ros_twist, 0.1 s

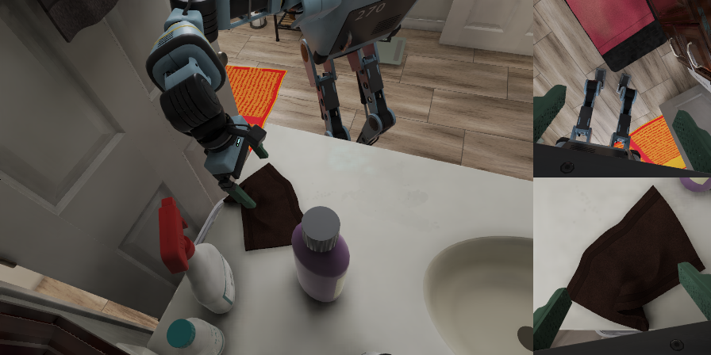R 518 -575 108, 19 28 -94, 83 -56 0, 110. L 401 -1 265, 0 0 -100, 0 -100 0, 110. Camera 870 -619 620, -55 10 -83, 37 92 -13

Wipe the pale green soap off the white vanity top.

right_twist: {linear: {x: -0.022, y: -0.038, z: 0.180}, angular: {x: -0.28, y: 0.13, z: -0.02}}
right_gripper: {position: 0.110}
left_twist: {linear: {x: 0.000, y: 0.000, z: 0.000}, angular: {x: 0.00, y: 0.00, z: 0.00}}
left_gripper: {position: 0.110}
